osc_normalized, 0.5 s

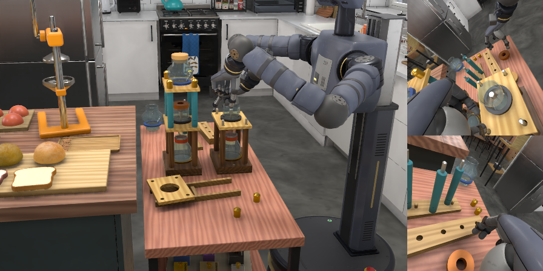R 451 -145 80, 13 12 -98, 76 -65 2, 76, tips 15 1 125, 24 92 125, 6 92 125, -10 40 66, -21 39 60. L 522 194 243, 0 0 -100, -22 97 0, 7, tips 15 -31 124, 16 -62 125, 7 -44 70, -10 -40 62, -22 -40 57. Base. Camera 865 1621 699, -17 -92 -36, -98 18 0

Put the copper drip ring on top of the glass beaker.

[-0.012, 0.001, -0.199, 0.055, -0.035, -0.222, -0.58, 0.000, 0.000, 0.000, 0.000, 0.000, 0.000, 0.000, 0.000, 0.000, 0.000, 0.000, 0.000, 0.000, 0.000, 0.000, 0.268, 0.440, -0.120, 0.001, -0.006, 0.578, 0.86, 0.000, 0.000, 0.000, 0.000, 0.000, 0.000, -0.006, 0.001, 0.021, 0.001, 0.002, 0.024, 0.007, 0.002, 0.008, 0.000, 0.000, 0.000]
